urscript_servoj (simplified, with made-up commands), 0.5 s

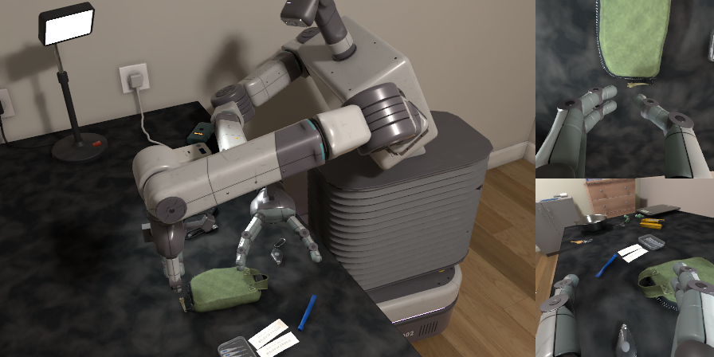R joints 103 -19 -76 67 -121 32 -79, 542 468 56, 21 91 -36, 97 -23 -3, 126, tips 0 -75 146, 12 74 147, -12 74 147. L joints -13 137 21 66 -46 79 83, 741 457 57, -1 0 -100, 7 100 0, 22, tips 0 21 146, 12 -19 147, -12 -19 147. Torso joints 16. Camera 787 1168 765, -25 -78 -57, -95 31 0
right: servoj([1.8030, -0.3330, -1.3275, 1.1696, -2.1068, 0.5627, -1.3782])
right: rq_move(0)
right: set_thumb([0.000, -0.075, 0.146])
right: set_index([0.012, 0.074, 0.147])
right: set_middle([-0.012, 0.074, 0.147])
left: servoj([-0.2196, 2.3955, 0.3588, 1.1482, -0.8045, 1.3835, 1.4527])
left: rq_move(210)
left: set_thumb([0.000, 0.021, 0.146])
left: set_index([0.012, -0.019, 0.147])
left: set_middle([-0.012, -0.019, 0.147])
set_torso([0.016])

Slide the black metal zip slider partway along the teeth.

right: servoj([1.7817, -0.3396, -1.3425, 1.1586, -2.1402, 0.5390, -1.3605])
left: rq_move(209)
left: set_thumb([0.000, 0.020, 0.146])
